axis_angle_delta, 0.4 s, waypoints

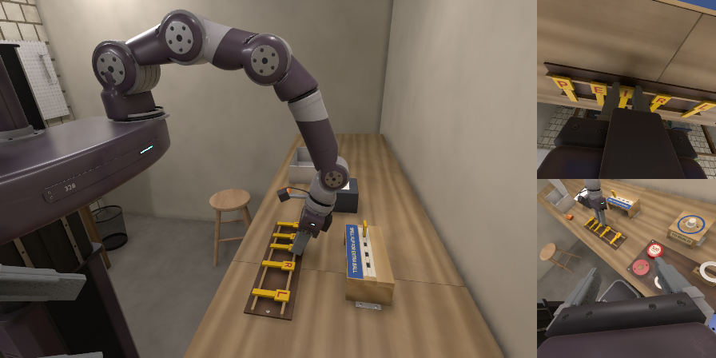R 263 -229 256, 44 65 -62, 76 -64 -12, 94. L 419 217 30, -37 0 -93, 0 -100 0, 26. Base. Camera 503 -366 481, -23 89 -40, 97 23 -6

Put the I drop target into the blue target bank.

right position: 0.0 0.0 0.0; rotation: -0.55 -0.83 -0.01 0.1
left position: 1.3 -0.4 4.1; rotation: 0.00 -1.00 0.00 15.4; gripper: 0.0
base: 0.0 0.0 0.0
